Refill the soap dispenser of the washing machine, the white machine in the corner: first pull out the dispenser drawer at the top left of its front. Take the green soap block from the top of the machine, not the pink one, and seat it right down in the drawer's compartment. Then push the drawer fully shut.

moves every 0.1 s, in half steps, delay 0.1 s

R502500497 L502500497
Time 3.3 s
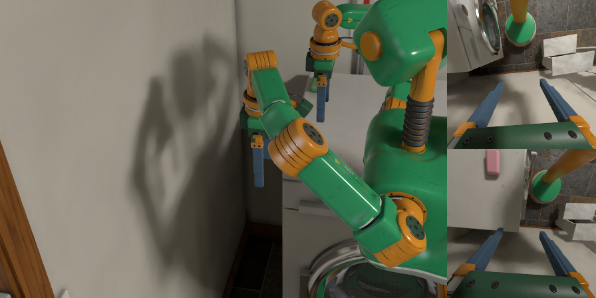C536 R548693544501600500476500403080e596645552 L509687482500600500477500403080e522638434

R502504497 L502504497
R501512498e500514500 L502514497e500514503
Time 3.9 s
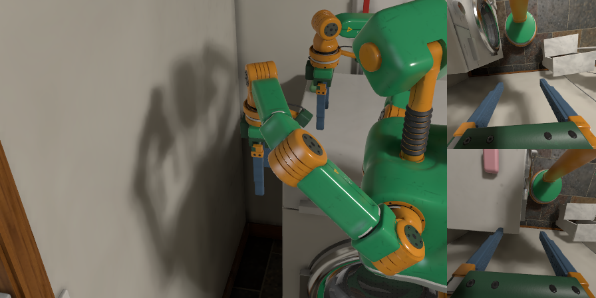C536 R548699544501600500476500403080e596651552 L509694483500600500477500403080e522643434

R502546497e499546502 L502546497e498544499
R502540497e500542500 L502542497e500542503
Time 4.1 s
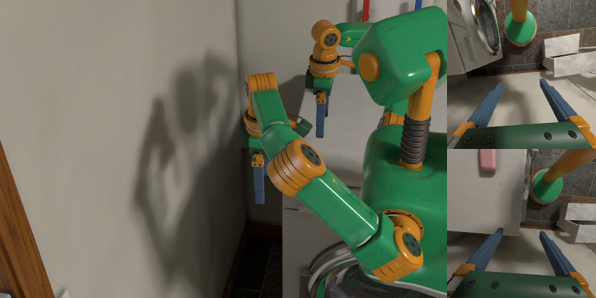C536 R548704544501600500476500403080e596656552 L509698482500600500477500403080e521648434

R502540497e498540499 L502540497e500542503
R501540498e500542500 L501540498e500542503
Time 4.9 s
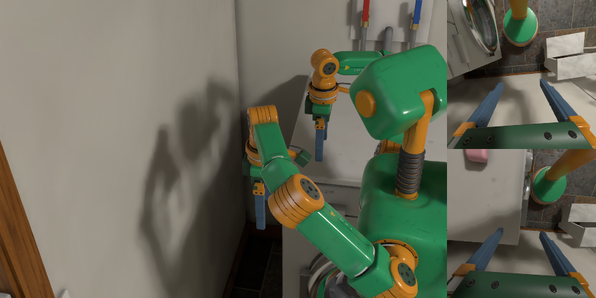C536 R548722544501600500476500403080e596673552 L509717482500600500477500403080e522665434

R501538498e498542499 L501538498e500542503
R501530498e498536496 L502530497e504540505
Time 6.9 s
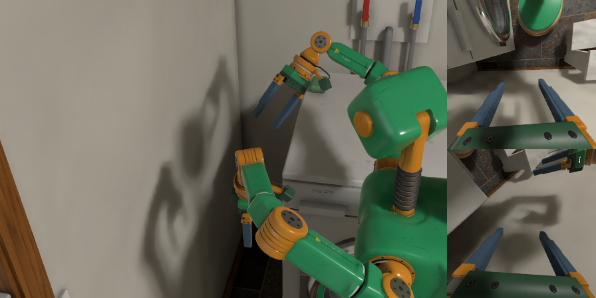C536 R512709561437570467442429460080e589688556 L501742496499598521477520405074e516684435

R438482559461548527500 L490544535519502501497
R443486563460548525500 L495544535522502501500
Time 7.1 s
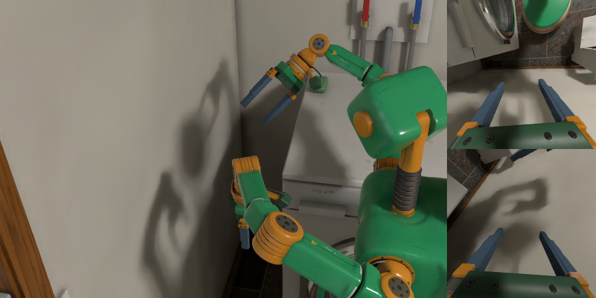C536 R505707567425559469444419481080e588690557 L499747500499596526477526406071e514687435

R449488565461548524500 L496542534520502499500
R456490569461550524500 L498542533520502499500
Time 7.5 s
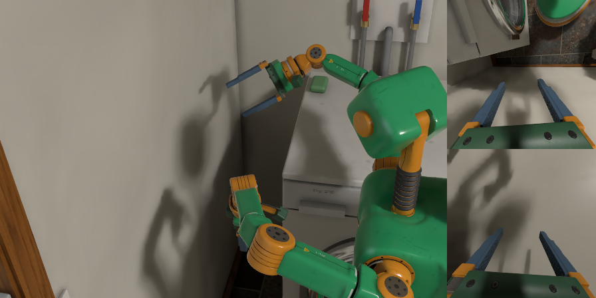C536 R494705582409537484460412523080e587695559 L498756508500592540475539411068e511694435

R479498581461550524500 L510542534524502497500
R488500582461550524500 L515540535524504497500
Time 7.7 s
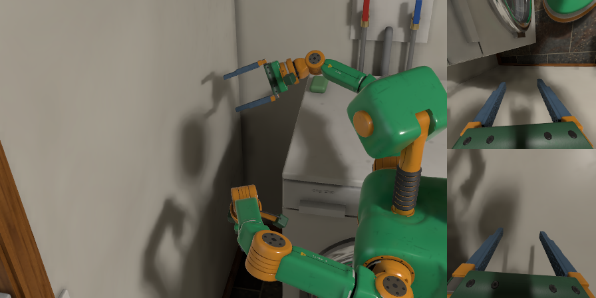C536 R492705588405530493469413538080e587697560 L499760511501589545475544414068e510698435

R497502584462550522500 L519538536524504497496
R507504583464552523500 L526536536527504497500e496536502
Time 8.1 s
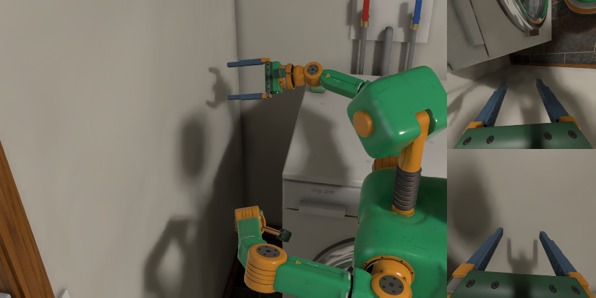C536 R491705609404515525507427568080e587701560 L503769520505578562474561425064e508706435

R534510583467554523500 L541526529529504494496
R544512580467554523500 L547520526530504492500
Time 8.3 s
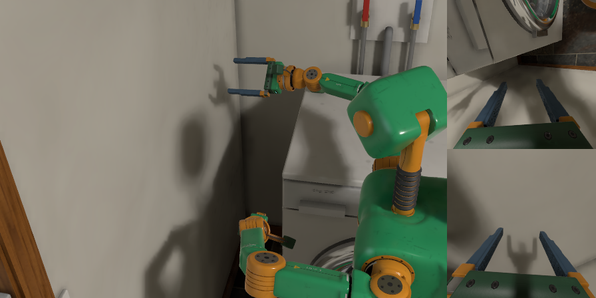C536 R493707618409511541525438574080e587701561 L507773524507571570474569432060e508710434

R553514577468554521500 L551514524531504490500
R561518570471556521500 L554510521531504490500
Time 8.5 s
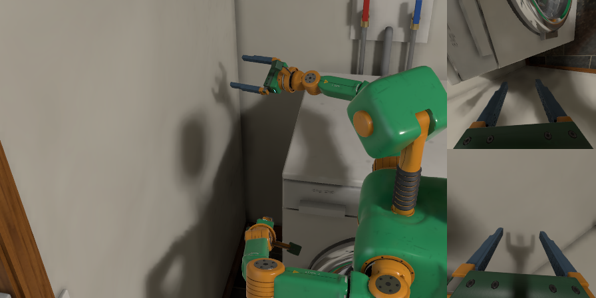C536 R498708627418510556545450574080e587700560 L512775527510563577475576441060e508715434

R568522563471556521500e481468489 L558504519531504490496
R577524557469558520500e478468489 L562498512531504488500e507524510
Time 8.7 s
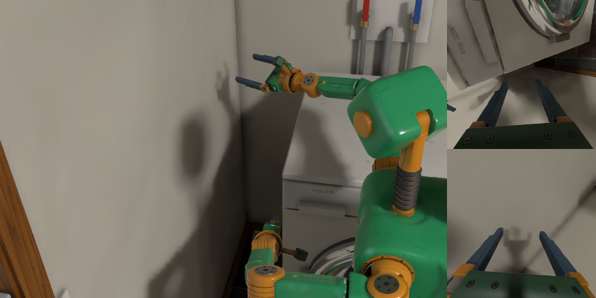C536 R505710635430511570562462568080e586696559 L517776529514554583477584450056e508719434

R586528551470558518500e474466489 L563492508532504486500e508530506
R590532539470558515500e470466486 L561488504532504486500
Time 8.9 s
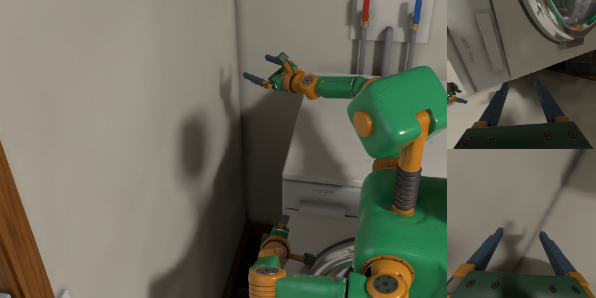C536 R513713641444515582578474558080e584693559 L523776531517543589481590460056e509721435

R592534529471558514500 L563482501530504485496
R594538516469560512500 L558478497529502486500
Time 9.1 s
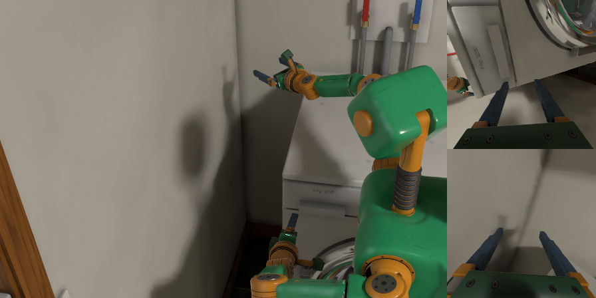C536 R523716645461521590589484543080e582690557 L530775531521531593485595472052e510725435

R595538504467560511500 L553474494529502486500
R596540490466558510500 L547474492526502487500
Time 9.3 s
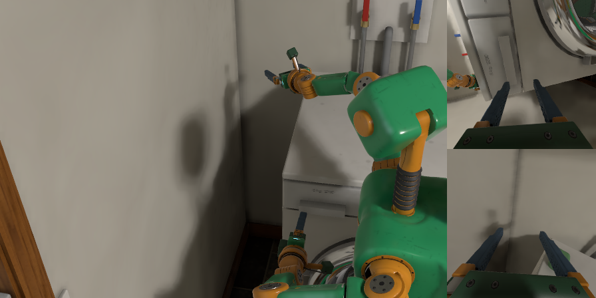C536 R532720647479529593597493524080e579687556 L536772531522520595490598482052e511730434

R595544477467556508500 L540476492521502488500
R590542470468552507500 L533480492517500490500
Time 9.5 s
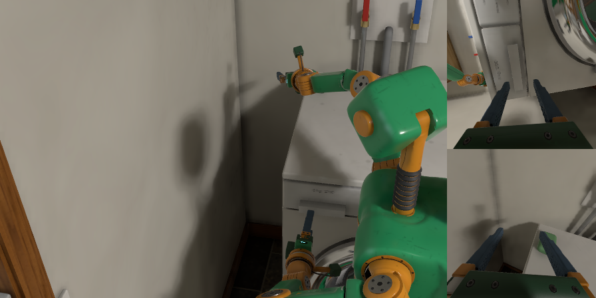C536 R542725646497540592600498504080e577685555 L540770531523510597494599491052e513734433

R578538470470546504500 L526486494513500492497
R557528475478534504500 L518490496509502494500
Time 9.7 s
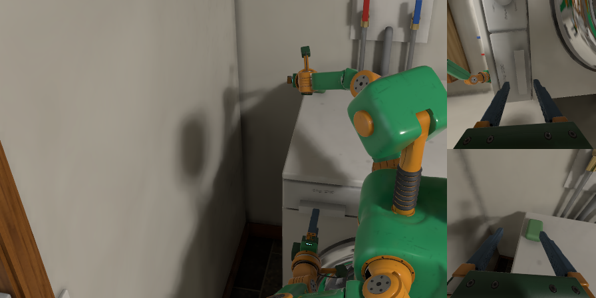C536 R551729643511550586599501486080e577685554 L544768530523504597498600496052e514737432

R537518482486522502500 L510494497507502497500
R518508488493512500500 L505498496
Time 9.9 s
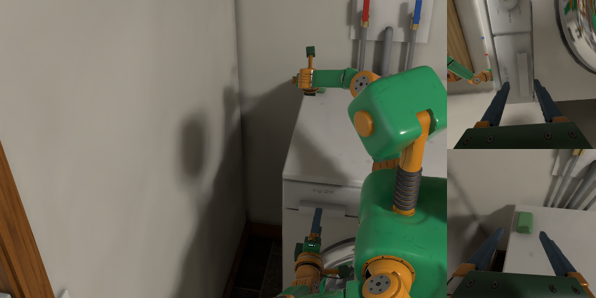C536 R556731641519556581597501476080e577685555 L545767530524501597500600499052e515738432

hold
hold
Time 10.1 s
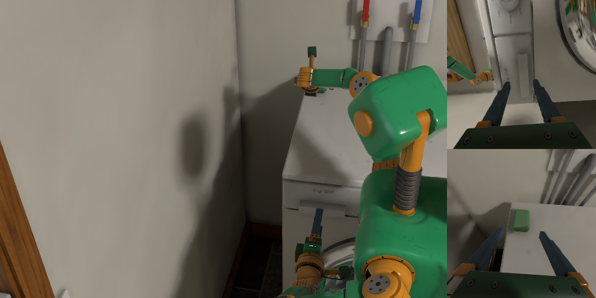C536 R557732641522557579596500473080e577686555 L545767530524500597500600500049e515739432

hold
hold
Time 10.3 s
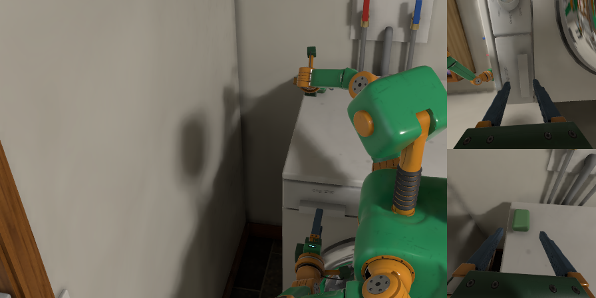C536 R557732640522557579596500473080e576686555 L545767530524500597500600500049e515739432

hold
hold
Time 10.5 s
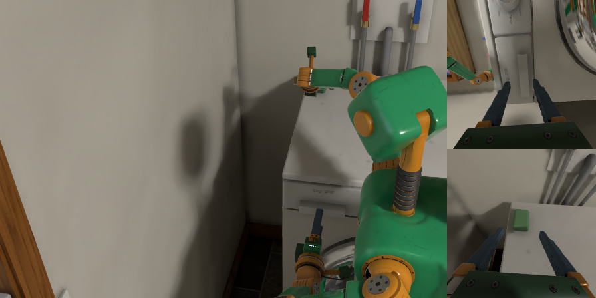C536 R557732640522557579596500473080e576686555 L545767530524500597500600500049e515739432

hold
R505498493 L502498497
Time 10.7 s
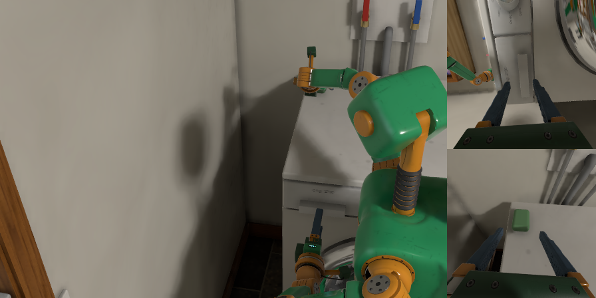C536 R557732640523557579596500473080e576686555 L545767530524500597500600500049e515739432

hold
hold
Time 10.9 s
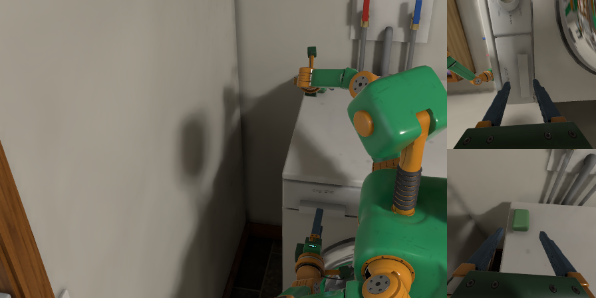C536 R558732640522557579596500473080e577685555 L545767530524500597500600500049e515739432

R502498497
hold
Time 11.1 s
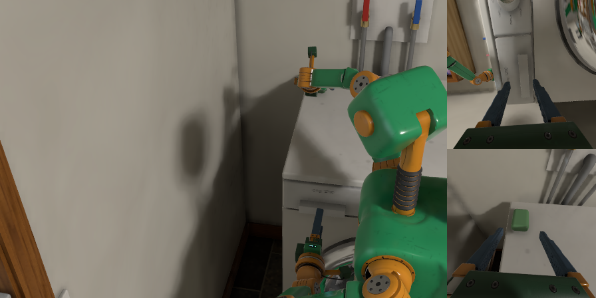C536 R558732640522557579596500473080e577685555 L545767529524500597500600500049e515739432

L503500500500500500497
L504502508
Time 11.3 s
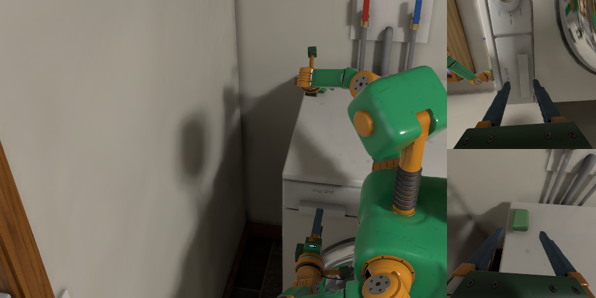C536 R558732640523557579596500473080e577685555 L545767530524500597500600500049e515739432

L503506520501500498494
L507508535
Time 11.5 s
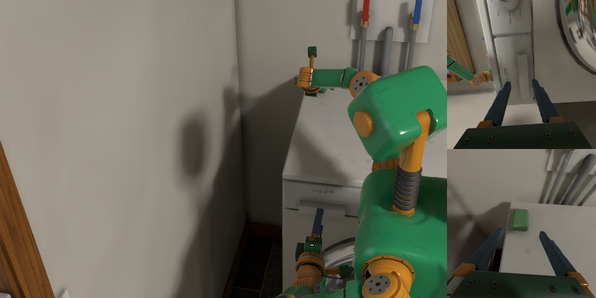C536 R558732640523557579596500473080e577685555 L546767530524500597500600500046e515739433

L510506544
L511502540
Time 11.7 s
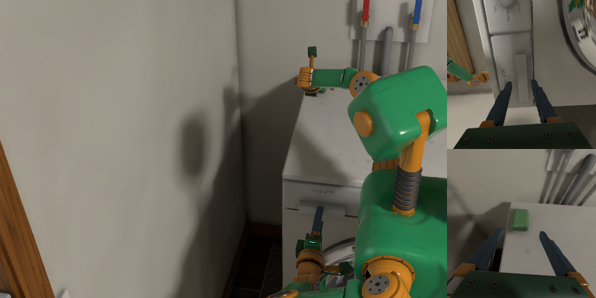C536 R558732640523557579596500473080e577685555 L547768535524499597501600501042e517740437

L508500527497498500460
L504500512498498499460
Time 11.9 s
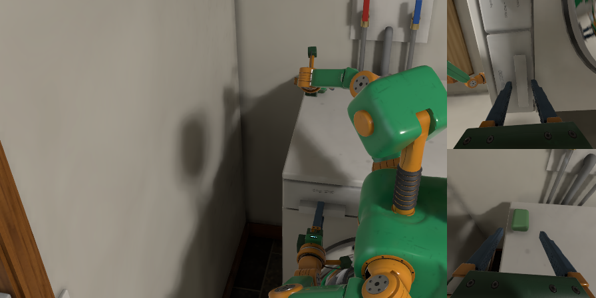C536 R558732640523557579596500473080e577685555 L548768540524499597500600501031e520740441

L502498504500498500476
L500498503
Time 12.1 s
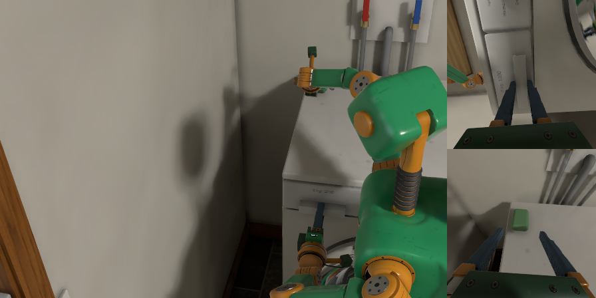C536 R558731640523557579596500473080e577685555 L548769540524500597500600500023e520741442

L500498500
L500498493
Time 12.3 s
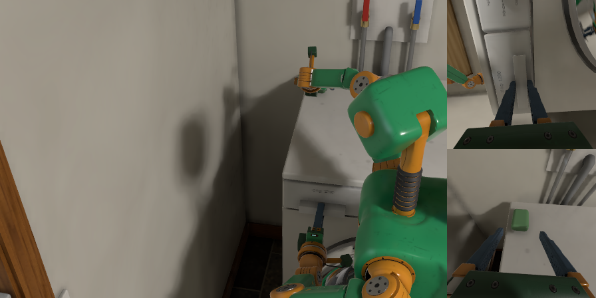C536 R558732640523557579596500473080e577685555 L548769540524500597500600500023e520741442

L496498482
L491498461
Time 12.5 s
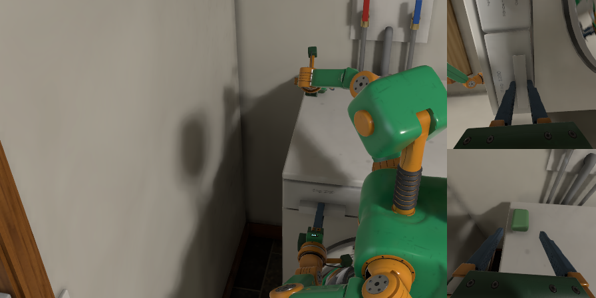C536 R558732640523557579596500473080e577685555 L548769540524501597500600500023e520741441

L487500442
L483500427501500498500
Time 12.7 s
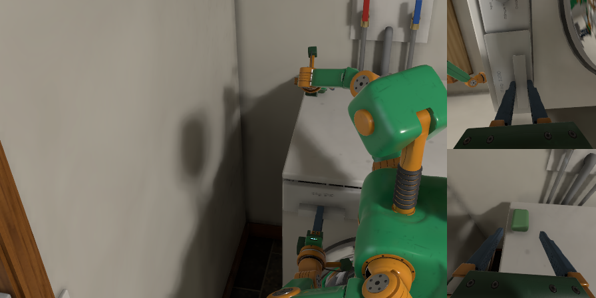C536 R558732640523557579596500473080e577685555 L547769535524501597499600499023e518741438

L482500418
L481500416500498500500
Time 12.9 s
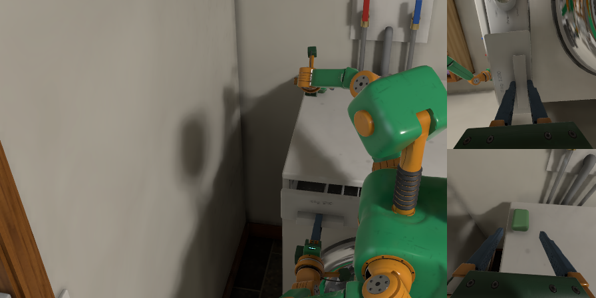C536 R558732640523557579596500473080e577685555 L545769529524501597499600500023e516740432

L481500416
L481500416497496500500
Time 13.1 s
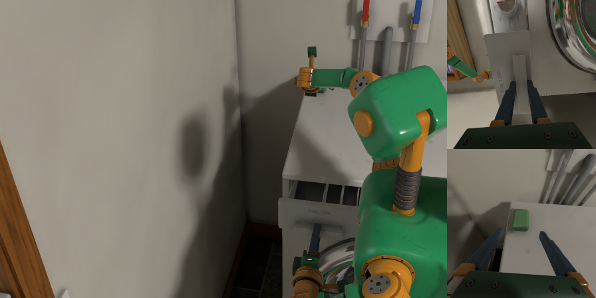C536 R558732640523557579596500473080e577685555 L542769518524501597499600499023e513738424

L483498417497496500500
L486498426497496500500
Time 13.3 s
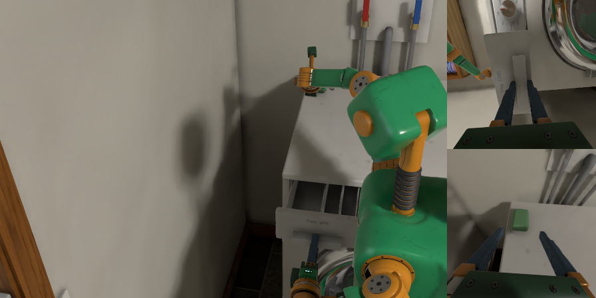C536 R558732640523557579596500473080e577685555 L540769509523502597499600499023e511736416

L490498439
L494498457
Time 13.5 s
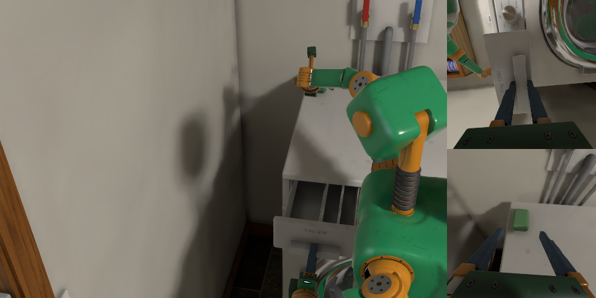C536 R558732640523557579596500473080e577685555 L539769502522502597498600498023e511734410

L498498472500500500500
L500498486
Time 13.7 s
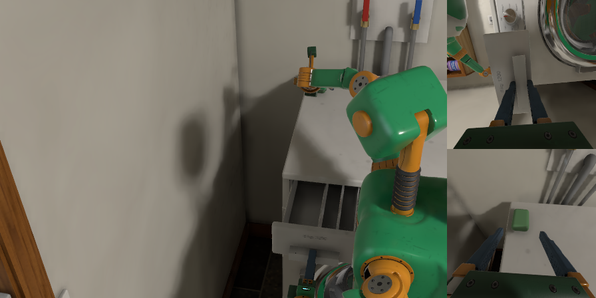C536 R558732640523557579596500473080e577685555 L538769498522502598498600498024e511732406

hold
hold
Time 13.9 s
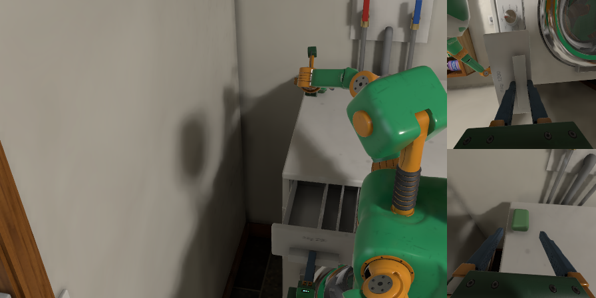C536 R558732640523557579596500473080e577685555 L537769497522502597499600498024e511731405

R502502504
R504508512
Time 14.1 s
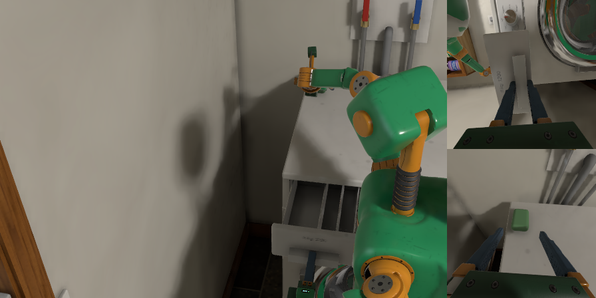C536 R558732640523557579596500473080e577685555 L537769497522502598499600498024e511731405

R507518525
R511524537500502503495
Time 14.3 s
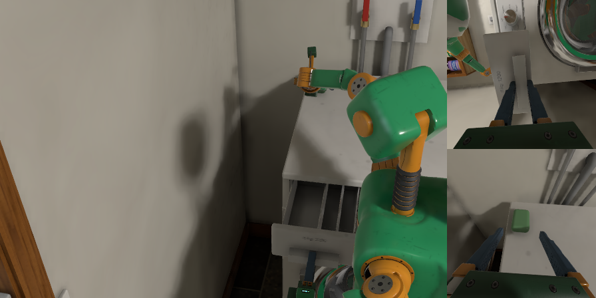C536 R558733642523557579596500473080e576687556 L537769497522502598499600498024e511731405

R514528542
R515526538502500501495
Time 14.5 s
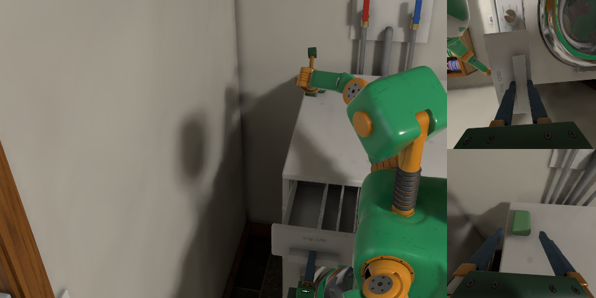C536 R559737647523558578596500472075e574691557 L537769497522502598498600498024e511731405

R512518528503500500500
R510510517
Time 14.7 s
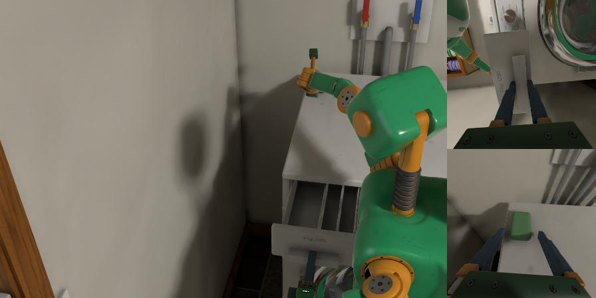C536 R560740651523558578596500472073e571697559 L537769497522502598498600498024e511731405

hold
R503498500
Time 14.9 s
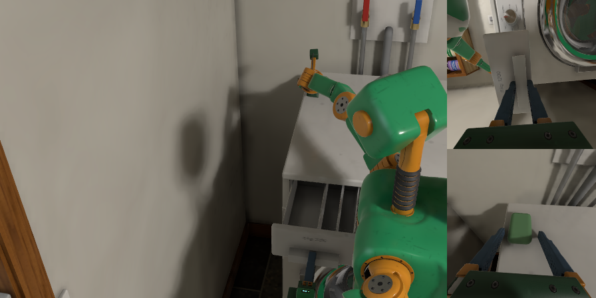C536 R560741653523558578596500472073e568701559 L537769497522502598498600498024e511731405

R502498497
R503498495500500500460
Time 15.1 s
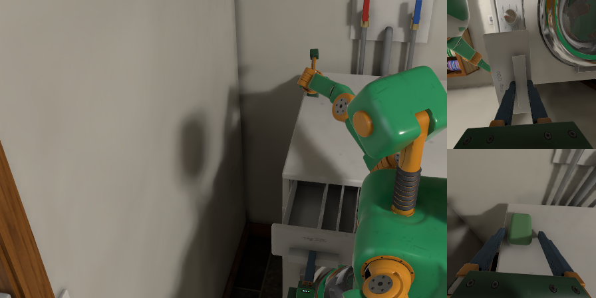C536 R560741653523557579596500472073e568702559 L537769497522502598498600498024e511731405

R503498495500500500460
R503498495500500500460
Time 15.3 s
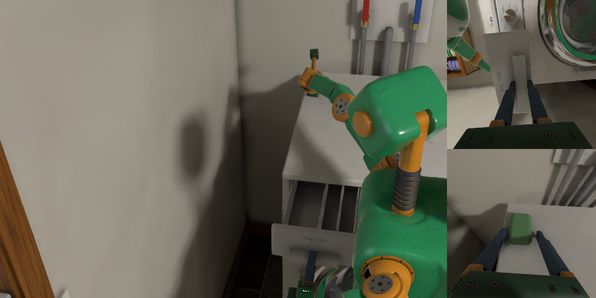C536 R560741653523558579596500472055e568703559 L537769497522502598498600498024e511731405

R503498495502500501490
R503498495502500501490
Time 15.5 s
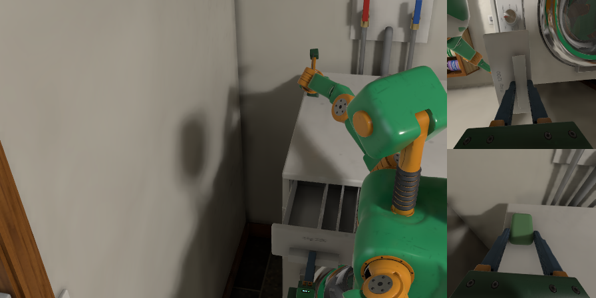C536 R560741653523557579596500472051e568703559 L537769497522502598498600498024e511731405

R503498495500500500490
hold
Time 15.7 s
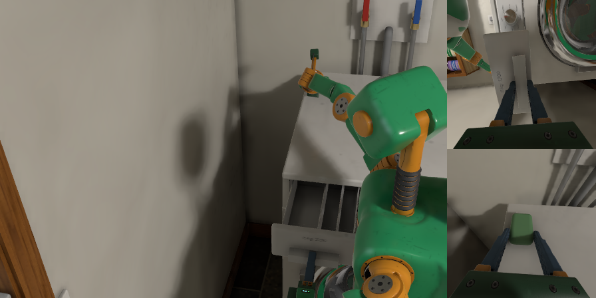C536 R560741653523557579596501472051e568702559 L537769497522502598498600498024e511731405

hold
hold
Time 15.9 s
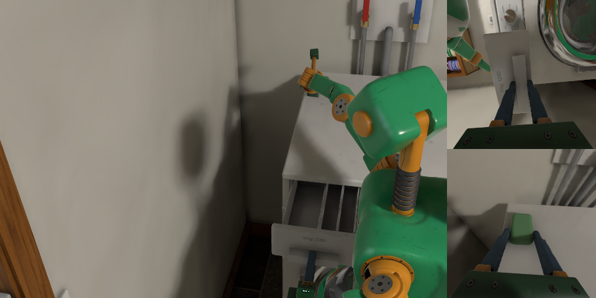C536 R560741653523558579596500472051e568703559 L537769497522502598498600498024e511731405

hold
hold
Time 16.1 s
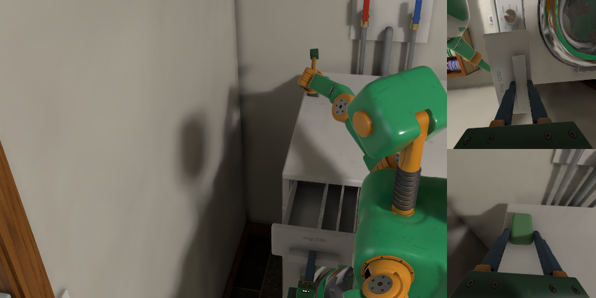C536 R560741653523557579596500472051e568703559 L537769497522502598498600498024e511731405

hold
hold
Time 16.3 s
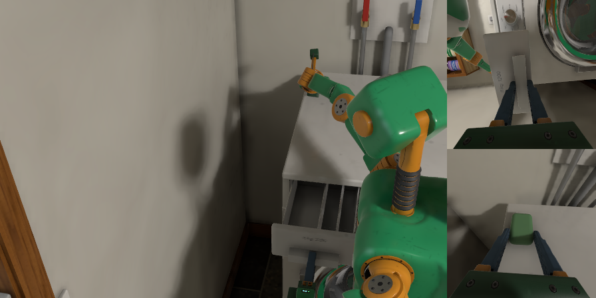C536 R560741653523557579596500472051e568703559 L537769497522502598498600498024e511731405

hold
R501488488
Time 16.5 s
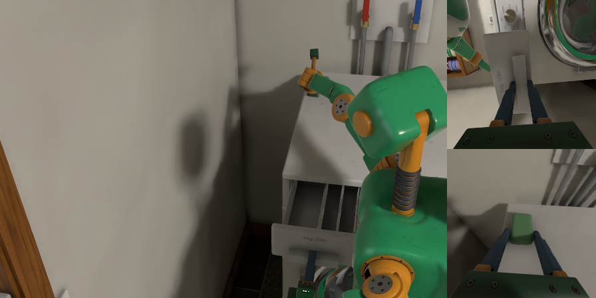C536 R560741653523557579596500472051e568703559 L537769497522502598498600498024e511731405

R498476482
R494460467499498502500
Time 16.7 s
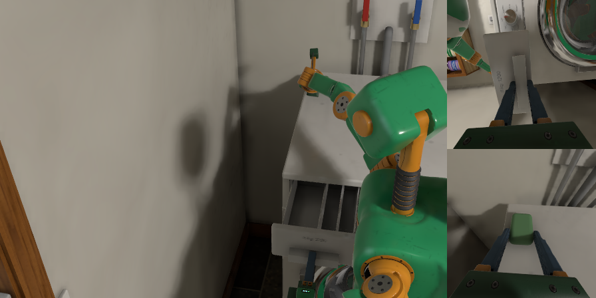C536 R560740653523557579596500472051e568701559 L537769497522502598499600498024e511731405

R489448450497498500500
R484454425493500503500
